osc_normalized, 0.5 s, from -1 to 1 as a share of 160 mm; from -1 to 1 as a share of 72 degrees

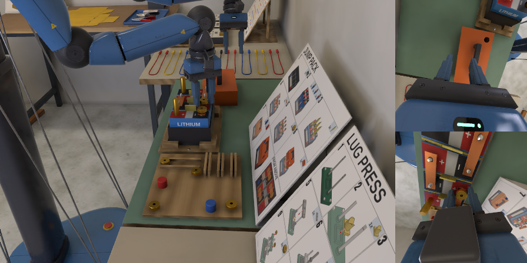R 521 -81 117, 0 0 -100, 93 36 0, 33. L 636 218 160, -2 -41 -91, -100 4 0, 40. Base. Camera 513 -1028 570, -1 86 -51, 100 -1 -4

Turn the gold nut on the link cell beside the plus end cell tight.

[0.004, 0.000, -0.001, 0.000, 0.002, 0.798, 0.30, 0.000, 0.000, 0.000, 0.000, 0.000, 0.000, 0.14, 0.000, 0.000, 0.000]
